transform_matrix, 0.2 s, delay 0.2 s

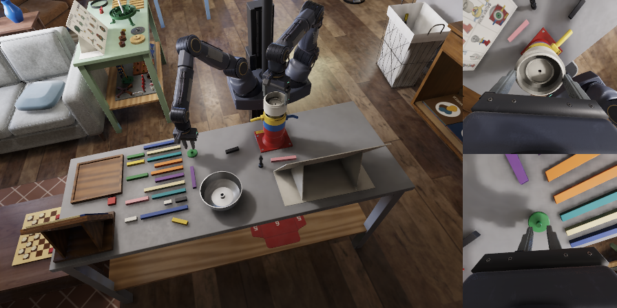R 403 -531 60, -1 0 -100, -35 -94 0, 28. L 431 -95 294, 0 1 -100, -77 -64 -1, 99. Base. Camera 1367 -424 1151, -62 6 -78, 21 98 -8
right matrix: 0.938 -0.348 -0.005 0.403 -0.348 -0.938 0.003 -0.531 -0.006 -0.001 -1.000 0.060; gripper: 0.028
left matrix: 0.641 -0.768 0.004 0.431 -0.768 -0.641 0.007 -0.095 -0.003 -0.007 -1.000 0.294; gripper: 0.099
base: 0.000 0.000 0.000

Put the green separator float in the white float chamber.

right matrix: 0.937 -0.349 -0.005 0.403 -0.349 -0.937 0.000 -0.530 -0.004 0.002 -1.000 0.056
left matrix: 0.637 -0.771 0.007 0.432 -0.771 -0.637 0.001 -0.098 0.004 -0.006 -1.000 0.293; gripper: 0.090
